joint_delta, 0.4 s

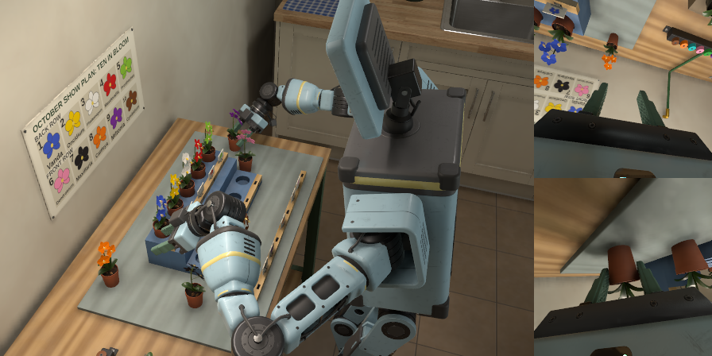R joints 54 47 -40 44 112 -63 -86, 576 -447 873, 47 61 -64, -80 60 -1, 47. L joints 81 63 -65 129 44 -82 66, 496 287 1132, 75 5 -66, -6 100 0, 53. Torso joints 508. Base. Camera 23 1073 2124, 20 -72 -66, -96 -29 2

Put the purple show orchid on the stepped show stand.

R480592476694491586673498 L501501501501501500500500 B500500500
